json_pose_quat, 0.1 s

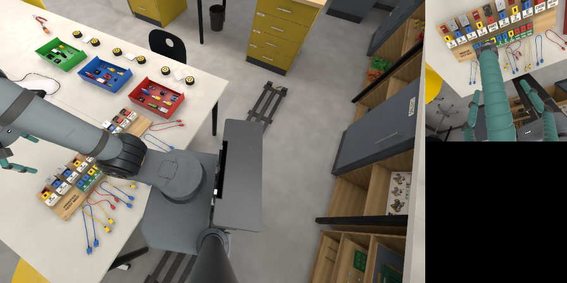R 571 -31 343, 0 0 -100, 0 -100 0, 128. Base. Head -82 65. Camera -51 108 906, 6 -43 -90, -99 -14 0
{"arm": {"position": [0.571, -0.031, 0.343], "rotation": [0.002, -1.000, 0.000, 0.000], "gripper": 0.128}, "base": [0.000, 0.000, 0.000], "head": [-1.431, 1.127]}

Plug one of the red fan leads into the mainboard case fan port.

{"arm": {"rotation": [0.000, -1.000, 0.000, 0.000]}, "base": [0.000, 0.000, -0.109]}
